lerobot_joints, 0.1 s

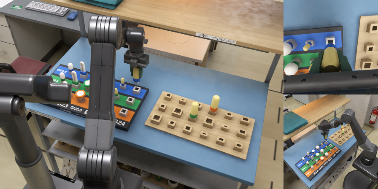R joints -15 46 71 0 62 16, 631 89 1004, 0 0 -100, 0 -100 0, 32. Torso joints 527. Base. Camera -411 -335 1997, 66 25 -71, 36 -93 1
{"j1.pos": -15.4, "j2.pos": 46.4, "j3.pos": 71.4, "j4.pos": -0.2, "j5.pos": 62.2, "j6.pos": 15.7, "grip.pos": 29, "t1.pos": 526.8, "forward.pos": 0.0, "left.pos": 0.0, "turn_left.pos": 0.0}

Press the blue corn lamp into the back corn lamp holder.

{"j1.pos": -15.4, "j2.pos": 48.4, "j3.pos": 72.6, "j4.pos": -0.2, "j5.pos": 58.9, "j6.pos": 15.7, "grip.pos": 0, "t1.pos": 526.9, "forward.pos": 0.0, "left.pos": -0.1, "turn_left.pos": 0.0}
